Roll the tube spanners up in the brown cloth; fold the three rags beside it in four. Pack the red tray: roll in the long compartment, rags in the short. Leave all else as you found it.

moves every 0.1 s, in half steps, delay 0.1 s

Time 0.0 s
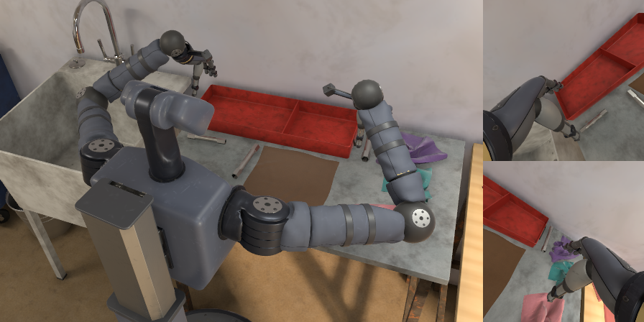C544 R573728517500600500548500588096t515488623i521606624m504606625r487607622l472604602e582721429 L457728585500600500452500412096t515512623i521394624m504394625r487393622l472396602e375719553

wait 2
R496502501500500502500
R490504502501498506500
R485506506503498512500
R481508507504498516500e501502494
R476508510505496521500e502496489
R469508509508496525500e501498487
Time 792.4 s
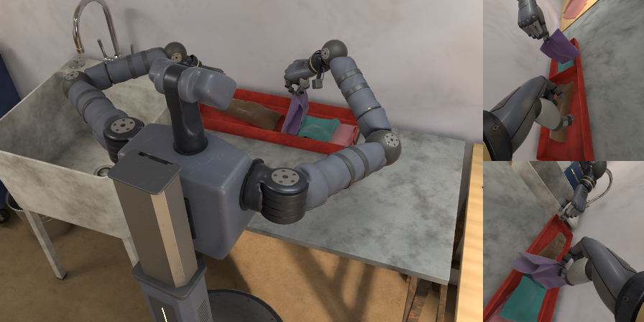C544 R530735577503596527407493536000t515540623i516556624m507545563r490543556l478542551e579721491 L467749589509599508400509502024t515480624i515426625m506457574r490460566l479461559e364711563

R490500525498500500500
R485500532
R484500537
R483498539
R483498541
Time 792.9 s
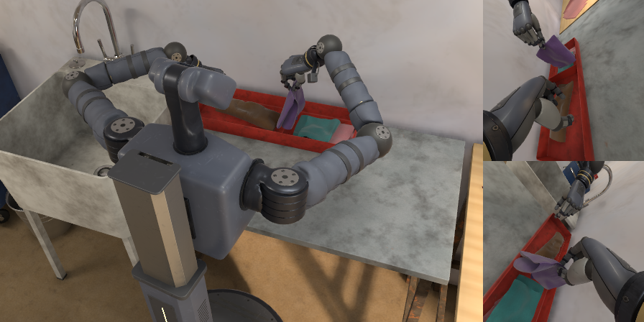C544 R527735585503596526407493536000t515540623i516556624m507545563r490543556l478542551e574720497 L467749589509599508400509502024t515480624i515426625m506457574r490460566l479461559e364711563

R481500542
R481500542
R483500539
R484500537
R485498532
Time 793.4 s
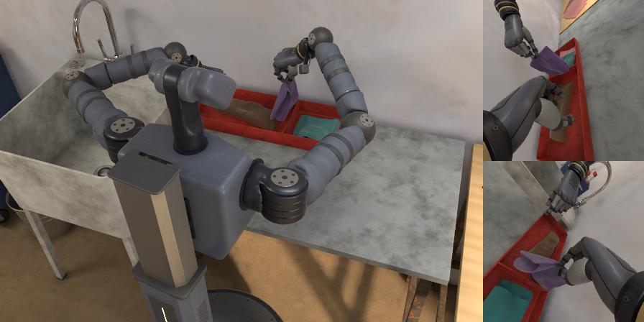C544 R522736597503596526407493536000t515540623i516556624m507545563r490543556l478542551e563717508 L467749589509599509400509502024t515480624i515426625m506457574r490460566l479461559e364711563

R488498528
R494500516
hold
hold
hold
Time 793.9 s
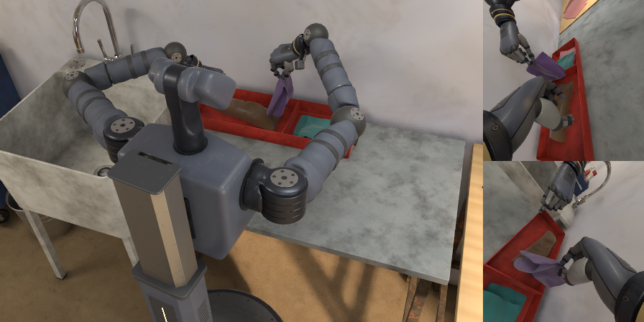C544 R520735601503596526407493536000t515540623i516556624m507545563r490543556l478542551e559716511 L467749589509599508400509502024t515480624i515426625m506457574r490460566l479461559e364711563

hold
hold
R502508500
R501516498
R503522497500502500500e507508496
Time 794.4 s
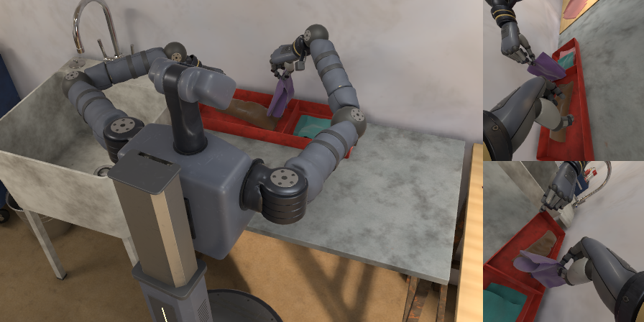C544 R520737601503596526407493536000t515540623i516556624m507545563r490543556l478542551e560717510 L467749589509599508400509502024t515480624i515426625m506457574r490460566l479461559e364711563

R506522499e509506494
R505522497
R507522496
R513524495
R519524493
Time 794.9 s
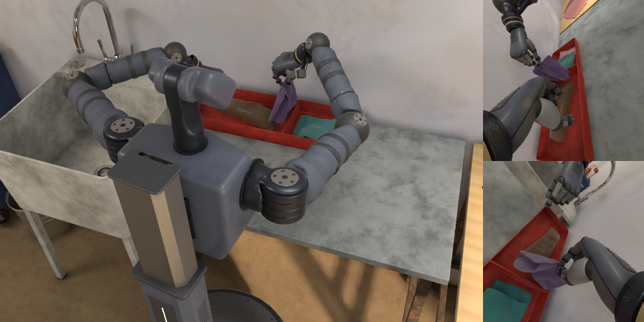C544 R522744600503596526407493537000t515540623i516556624m507545563r490543556l478542551e562720508 L467749589509599508400509502024t515480624i515426625m506457574r490460566l479461559e364711563

R522522490500500502500
R524520490
R526520490500500502500
R524520490501500504500
R524520490
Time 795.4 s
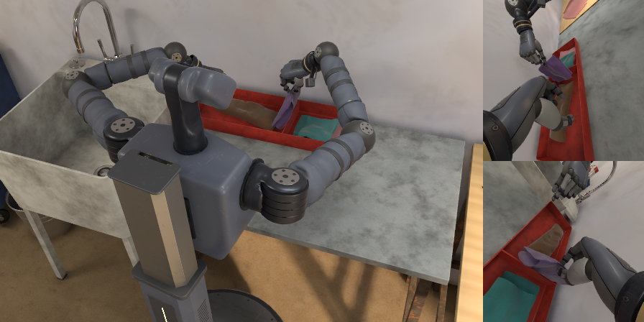C544 R528749598502596527407491537000t515540623i516556624m507545563r490543556l478542551e565724505 L467749589509599508400509502024t515480624i515426625m506457574r490460566l479461559e364711563

R526518490500500502500
R526518490501498504500
R528516489501500504500
R526514490
R526514490502500501500
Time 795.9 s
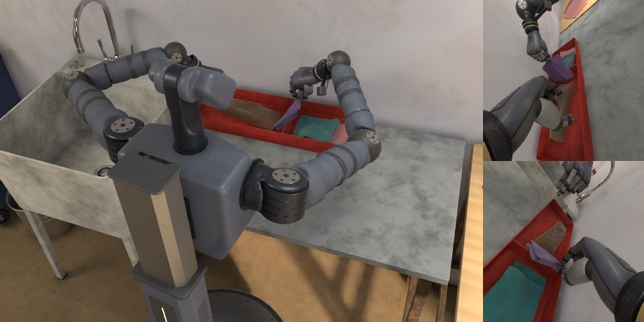C544 R535754595499596528408488537000t515540623i516556624m507545563r490543556l478542551e569728501 L467749589509599508400509502024t515480624i515426625m506457574r490460566l479461559e364711563

R524512490503500503500
R524512490
R523512492500500502500
R521510493
R519508493500500502500
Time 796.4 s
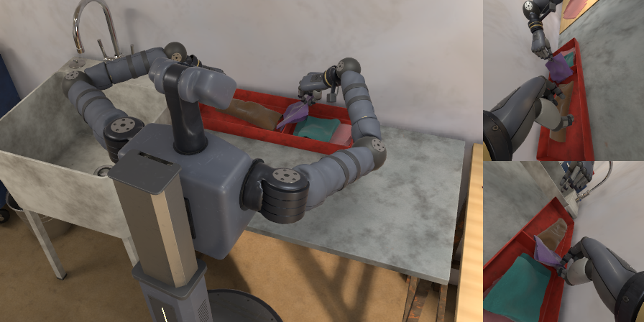C544 R542758592497596529408486537000t515540623i516556624m507545563r490543556l478542551e572731496 L467749589509599508400509502024t515480624i515426625m506457574r490460566l479461559e364711563

R517506494
R511504495
hold
hold
hold
hold
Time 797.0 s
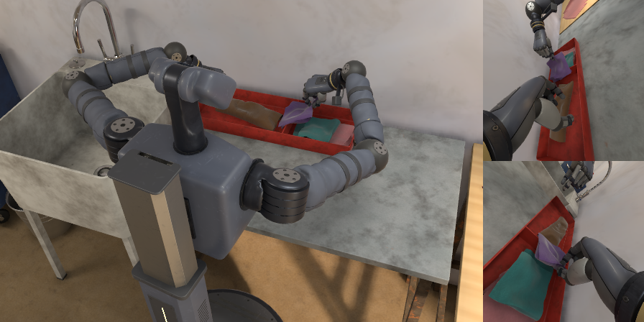C544 R545759591496596529408485537000t515540623i516556624m507545563r490543556l478542551e573732495 L467749589509599508400509502024t515480624i515426625m506457574r490460566l479461559e364711563

R507500496500500502500
R515502492e508498492
R518504491501498504500e509498487
R520504491
R522506489500500502500
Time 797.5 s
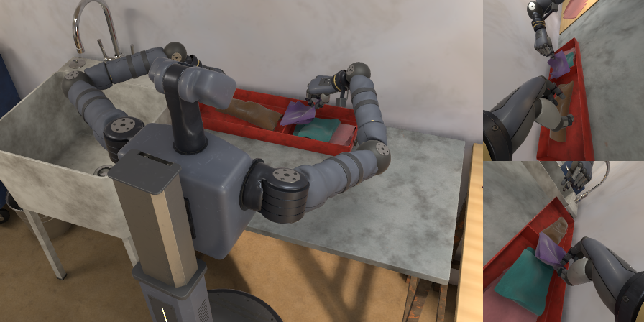C544 R548760590494595530408483536000t515540623i516556624m507545563r490543556l478542551e574732493 L467749589509599508400509502024t515480624i515426625m506457574r490460566l479461559e364711563

R524508490501500504500
R524508490
R526510488500500502500
R526512488
R526512488500500502500
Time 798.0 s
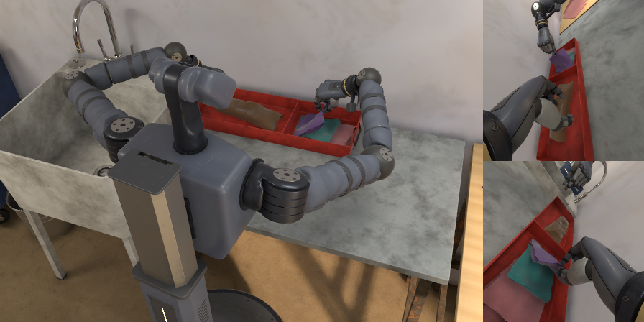C544 R555762587491595531409480535000t515540623i516556624m507545563r490543556l478542551e576734490 L467749589509599508400509502024t515480624i515426625m506457574r490460566l479461559e364711563

R524512490
R524516490
R524518490500500502500
R522518489
R520518491
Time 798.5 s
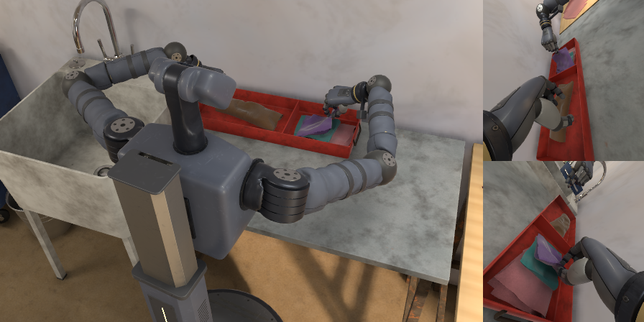C544 R562767584490594531409479535000t515540623i516556624m507545563r490543556l478542551e577736487 L467749589509599508400509502024t515480624i515426625m506457574r490460566l479461559e364711563

R520518491
R518518491
R517518492
R515518494
R515518494
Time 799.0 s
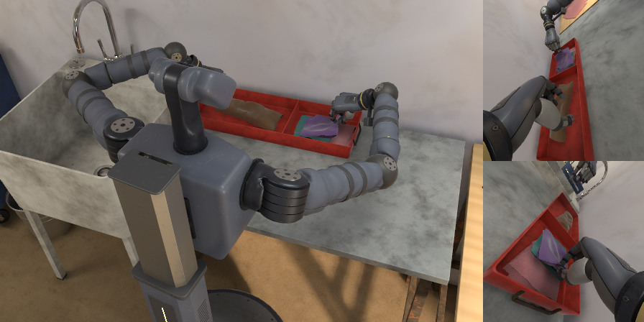C544 R566771582490594531409479535000t515540623i516556624m507545563r490543556l478542551e578737486 L467749589509599508400509502024t515480624i515426625m506457574r490460566l479461559e364711563

R513516495
R511514495
hold
hold
R500500500
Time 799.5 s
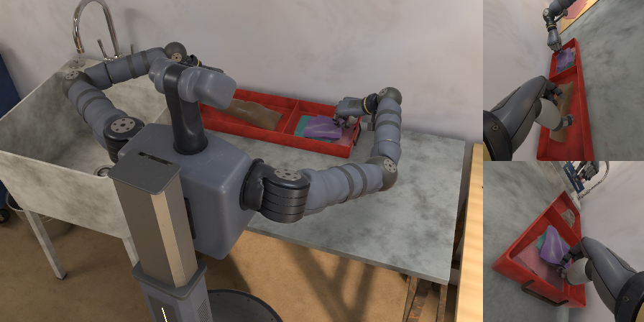C544 R569775581490594531409479535000t515540623i516556624m507545563r490543556l478542551e577739485 L467749589509599508400509502024t515480624i515426625m506457574r490460566l479461559e364711563

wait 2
R500504500501500498500
R498506500501500496500
R498506500499500494500t500501500i500498500m500500502r500499502l500499501
R500504500496500493500t500495501i500504501m500499504r500499504l501498505
R500502500496500493500t500490501i499508501m500499509r500498508
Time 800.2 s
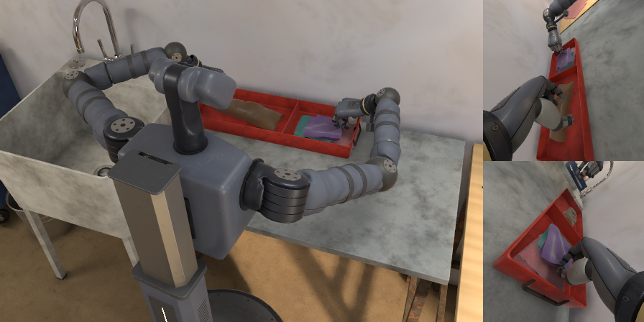C544 R569776581494595530408483536000t515539623i516556625m507545564r490542558l478540552e577738485 L467749589509599508400509502024t515480624i515426625m506457574r490460566l479461559e364711563

R498500499498500492500t500492501i499507501m500499506
R500500498498500492500t500492501i499507501r500499505l500500502
R500498500498500492500m500500502l500500502
R500498500499500494500t500496500i500504500r500500502
R500498500497500495500m500500502l500500502
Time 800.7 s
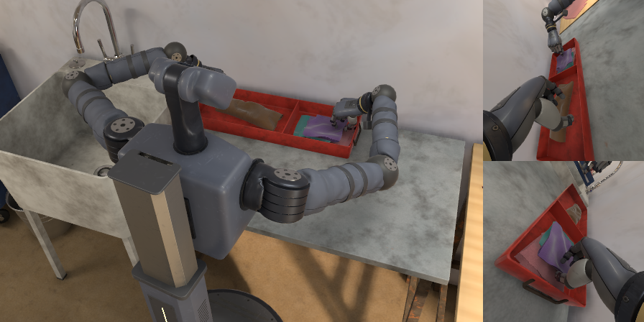C544 R569776581500596528407490536011t515528624i515565626m507544571r490540565l478539557e578738485 L467749589509599508400509502024t515480624i515426625m506457574r490460566l479461559e364711563

R502498500496500493500t500497500i500503500m499500502
R500498500498500492500t500497500l500500502
R500498498499500494500e506490499
R500498500499500496500m500500501
hold
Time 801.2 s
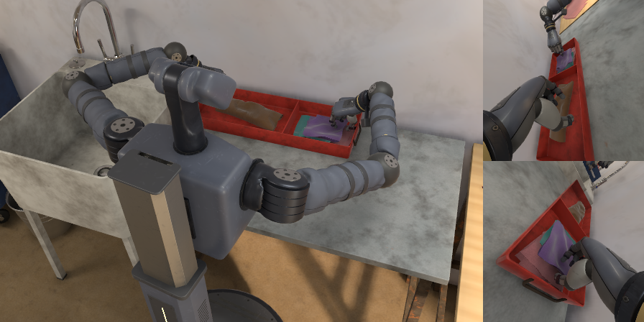C544 R570776580506596526407496536016t515525624i515568626m506544574r490540566l478539560e578736485 L467749589509599508400509502024t515480624i515426625m506457574r490460566l479461559e364711563

R500500500
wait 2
R498488500498500499500t500499500i500502499
R498476500497502495500t500498500
R498466500
R500464498497500497500t500497500i499503500
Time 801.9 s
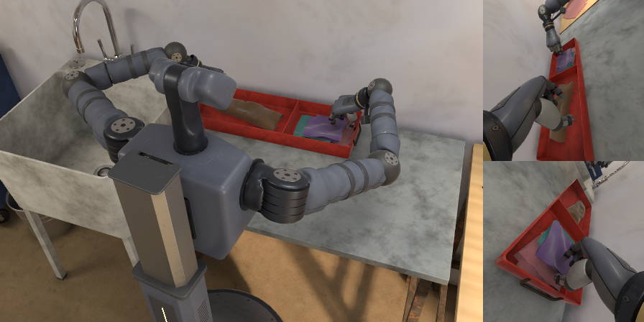C544 R569772581509597525407499537018t515523624i516570625m506544574r490540566l478539560e579733486 L467749589509599508400509502024t515480624i515426625m506457574r490460566l479461559e364711563

R500462498t500498500
R497462497t500498500i499503500
R496460491499498502500
R496462484t500498500i500502500
R496464483501498504500
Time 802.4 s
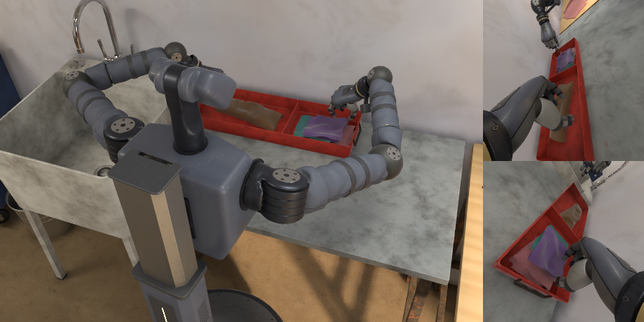C544 R569762579508597523407500536023t515521624i515573625m506544574r490540566l478539560e580729486 L467749589509599508400509502024t515480624i515426625m506457574r490460566l479461559e364711563

R495468481501498506500t500498500i500502500
R495472481499498506500
R496478483499498504500
R498488490500498502500
R497496497500498502500
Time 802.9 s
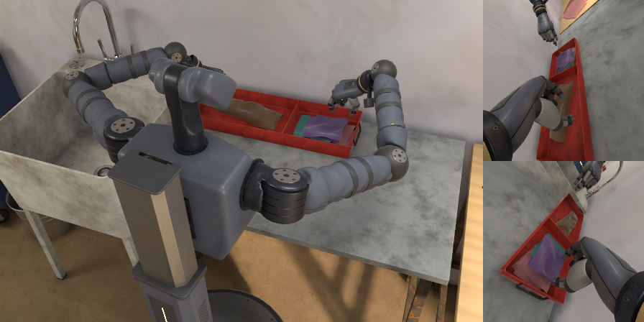C544 R567754574505597524406496535026t515519624i515576625m506544574r490540566l478539560e583728483 L467749589509599508400509502024t515480624i515426625m506457574r490460566l479461559e364711563

hold
hold
R488502509501506496500t500501500
R472502519503512489500t501505500i501496500m500500499r500500499l501500499e500494502
R462506524504514485500t500501500i500497500m500499500r499500500l501500500
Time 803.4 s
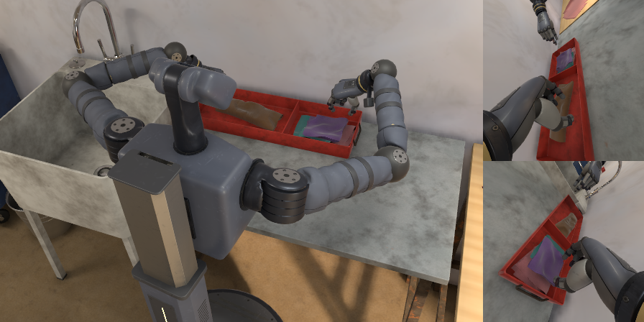C544 R566754575505597524407496536026t515519624i515576625m506544574r490540566l478539560e583728483 L467749589509599508400509502024t515480624i515426625m506457574r490460566l479461559e364711563

R461508526504514485500t500503500i500497500m500500499
R461512526505514486500t500500501m500500501
R461516526503514487500t500503500i500498500m500501500
R463520525503512487500t500501500m500500501r501500500
R463522525501510487500t500504499i500497500m500500499
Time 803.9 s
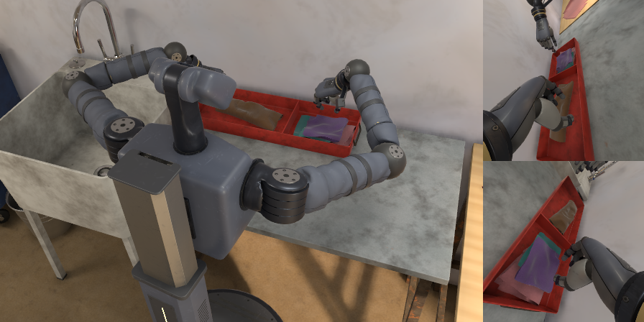C544 R555757583523594525413508549020t515523625i515572625m506544574r490540566l479539560e580728487 L467749589509599508400509502024t515480624i515426625m506457574r490460566l479461559e364711563

R466524523502508491500t501508498i501493499m500500497r500500497l500500498
R470524520502506493500t500501500i500501500m500500501r499500500l500499500
R475528516t500503500i500497500m500500501r500500499l500500499
R477530514t499497501i499500501m500500502r500500502l500500501
R481534513t500501500i500497500r500500501
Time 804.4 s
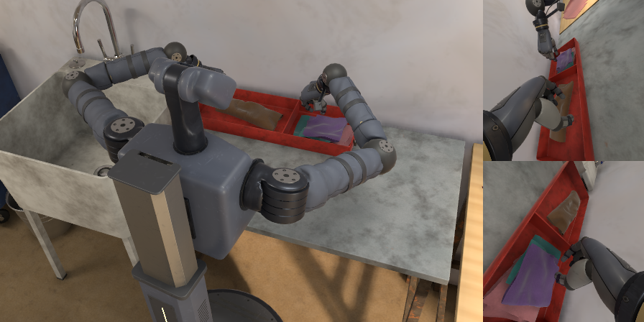C544 R547764589531592525417514554014t515528624i516569625m506543574r490540565l479539559e575730492 L467749589509599508400509502024t515480624i515426625m506457574r490460566l479461559e364711563

R484536510t500498500i499500500
R487534507e492508508
R489530507
R495516503500500500500
hold
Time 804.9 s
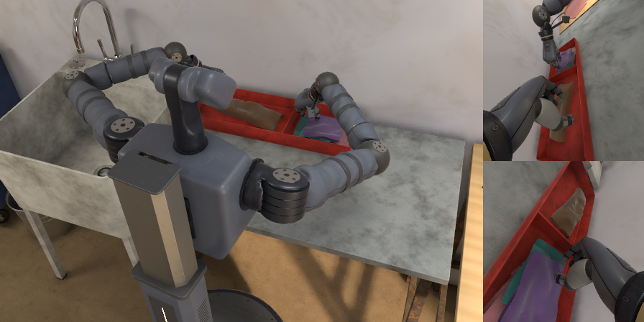C544 R544773591531592525417514554015t515526624i515568625m506543574r490540566l478539560e573733494 L467749589509599508400509502024t515480624i515426625m506457574r490460566l479461559e364711563

hold
hold
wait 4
R500504500
R500510500
R500514500
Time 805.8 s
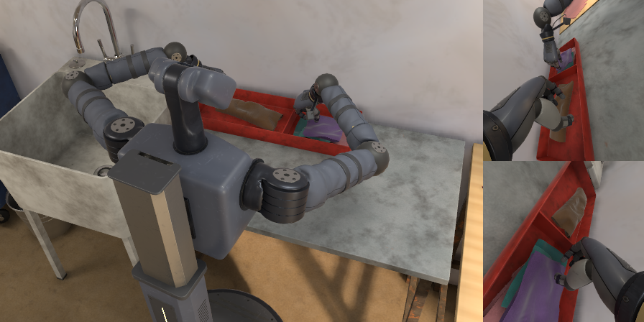C544 R544774591531592525417514554015t515526624i515568625m506543574r490540566l478539560e573733494 L467749589509599508400509502024t515480624i515426625m506457574r490460566l479461559e364711563

R498514500500500498500
R498514500
R498514500
R498512500
R498510500
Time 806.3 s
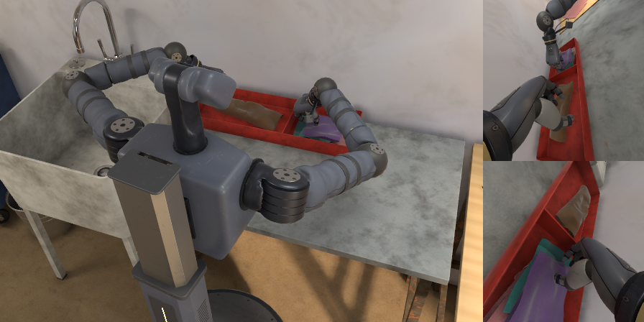C544 R543778592532592524417515554015t515526624i515568625m506543574r490540566l478539560e572735494 L467749589509599508400509502024t515480624i515426625m506457574r490460566l479461559e364711563

hold
R500502498
hold
R500500500
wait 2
R500500500498500499500
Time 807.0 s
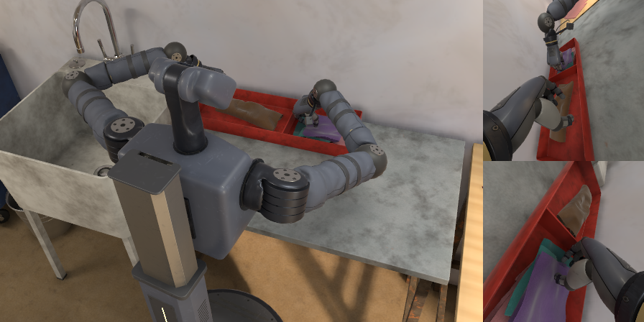C544 R543779592532592524417514554015t515526624i515568625m506543574r490540566l478539560e572735494 L467749589509599508400509502024t515480624i515426625m506457574r490460566l479461559e364711563

R501500498t500504499i501496499m500500499r500500499l501500499
R501498498498500499500t500502500i500497500m500501500r501500500l501500500
R501500498497500497500t500502500i500497500m500500499r500500499
R502500500t500500501m500500501r500500501
R504500499499500496500t500501500i500498500
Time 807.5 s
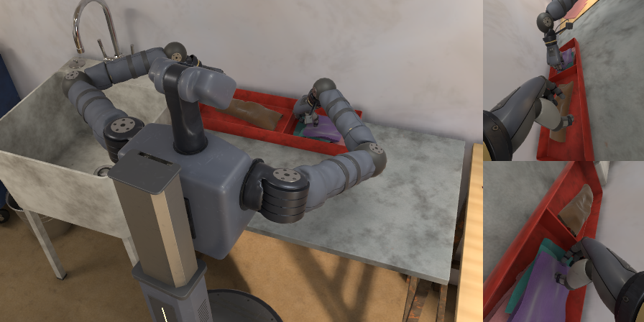C544 R543779591534592522417517553012t515528624i515565625m506544573r490540565l479539559e572735495 L467749589509599508400509502024t515480624i515426625m506457574r490460566l479461559e364711563

Rt500506499i501494499m500500498r500500498l500500498
R501498498498500499500t500508498i501492498m500500497r500500497
Rt501507498i501493498m500500497l501500497
R500500500t500505499m500500497r500500497l501500497
Ri500498500m500500497r500500497
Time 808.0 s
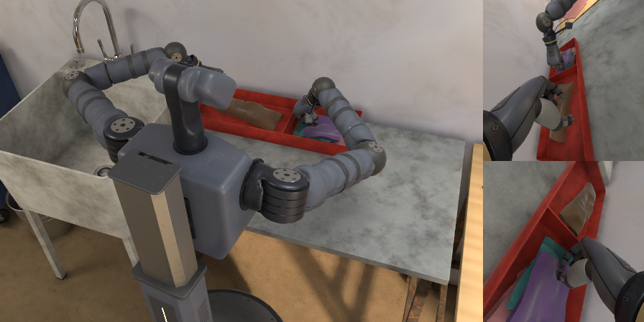C544 R544779591535591521418519553001t515535622i516558624m506543571r490540564l479539557e572734495 L467749589509599508400509502024t515480624i515426625m506457574r490460566l479461559e364711563

Rm500500497r500500497l500500498
Rt500501500i500498500m500500497r500500497l500500498
Rm500500497l500500498
Ri500500501
R500496500505498505500t500498501i499503501m500500501r500500501l500500501
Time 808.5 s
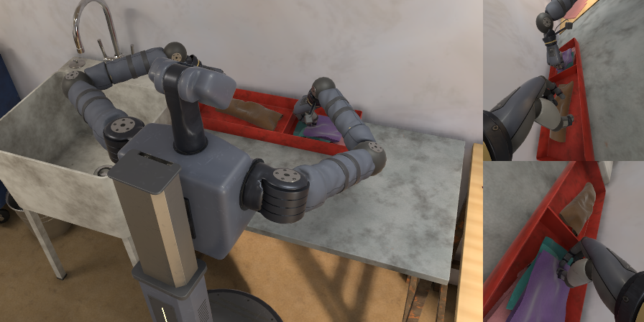C544 R544779591535591521418519553000t515537622i516555623m507544566r490540559l479539553e572734495 L467749589509599508400509502024t515480624i515426625m506457574r490460566l479461559e364711563

R498492500508498508500t500495501i499506501m500501504r500500502l501499502
R498492500506500509500t500493502i499508501m500500505r500501505l500500505
R496494501506500509500t500493501i499508501m500500503l500500504
R497496503t500495501m500500502r499501503
R497500503t500496500i500504500m499500502r500500502l500500502
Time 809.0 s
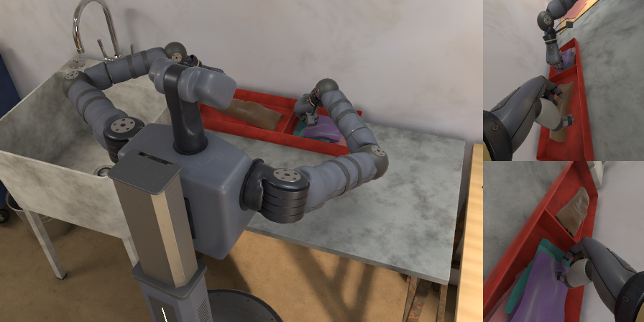C544 R543777591529592527416511553009t515530624i515564625m507544571r490540564l479539558e573736493 L467749589509599508400509502024t515480624i515426625m506457574r490460566l479461559e364711563

R497502505r500500502
R498502507498500499500t500497500i500503500m500500502
R500502508497500495500m500500502
R500504508496500493500
hold
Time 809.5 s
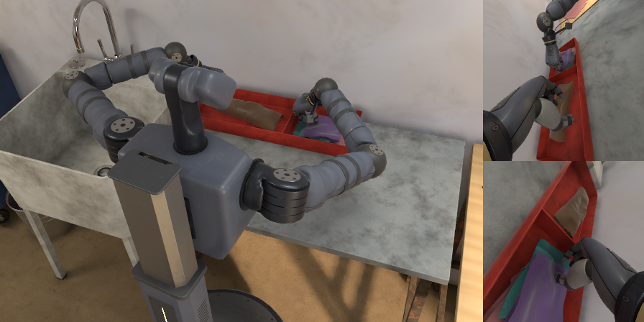C544 R543778593531592525416514553015t515526624i515568625m506544574r490541566l479539559e571735496 L467749589509599508400509502024t515480624i515426625m506457574r490460566l479461559e364711563

hold
hold
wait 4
R500500500
R500502500
hold
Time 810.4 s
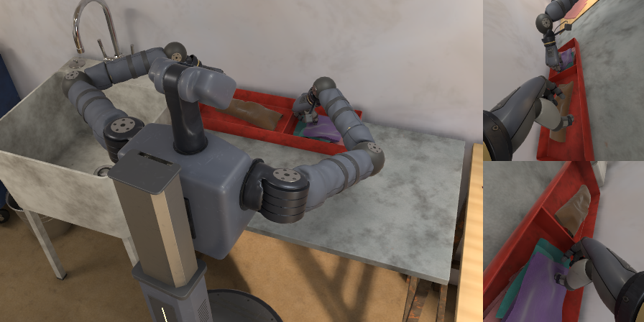C544 R543778593532592525417515553015t515526624i515568625m506544574r490541566l479539559e571735496 L467749589509599508400509502024t515480624i515426625m506457574r490460566l479461559e364711563

hold
hold
R500498502500500498500
R501496504497500495500
R503496505497502495500
R503498505497502495500
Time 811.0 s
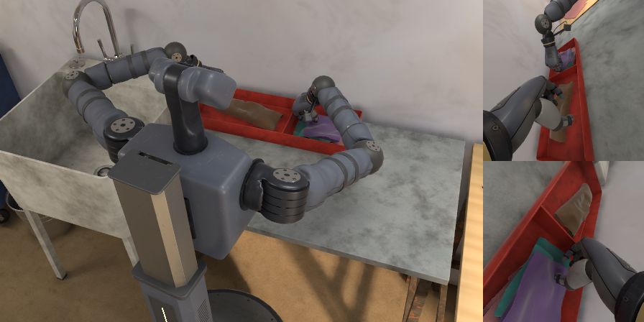C544 R543778594534591523417518553015t515526624i515568625m506544574r490541566l479539559e570734497 L467749589509599508400509502024t515480624i515426625m506457574r490460566l479461559e364711563

R505498505494500493500
R506498507494500493500
R504500507496500493500
R505500505496500491500
R505500503496500493500
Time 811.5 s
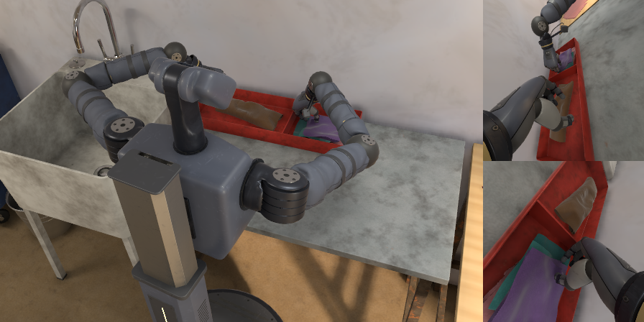C544 R545778596541589519419526552015t515526624i515568625m506544574r490541566l479539559e567732501 L467749589509599508400509502024t515480624i515426625m506457574r490460566l479461559e364711563

R503502503497500495500
R500504502
R500504500
hold
hold
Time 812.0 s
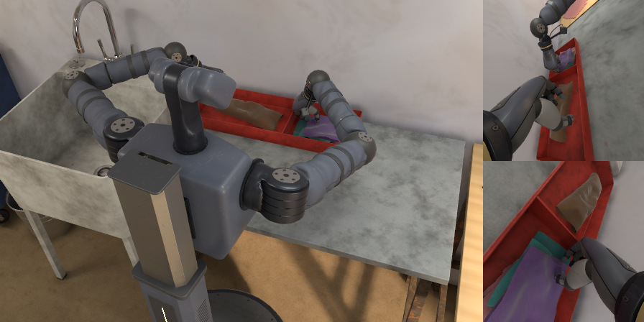C544 R545779596543589517420529552015t515526624i515568625m506544574r490541566l479539559e566731502 L467749589509599508400509502024t515480624i515426625m506457574r490460566l479461559e364711563

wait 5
R502502500
R501504498
R501504498
hold
hold
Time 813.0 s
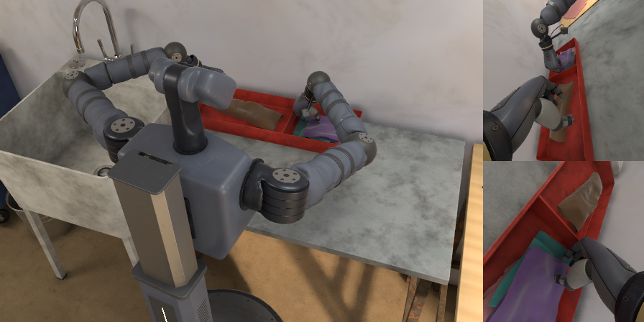C544 R546779596543589517420529552015t515526624i515568625m506544574r490541566l479539559e566732502 L467749589509599508400509502024t515480624i515426625m506457574r490460566l479461559e364711563

hold
hold
hold
hold
R500502500500500502500
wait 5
Ri499500500
hold
hold
R500502500
R500504500500498500500
hold
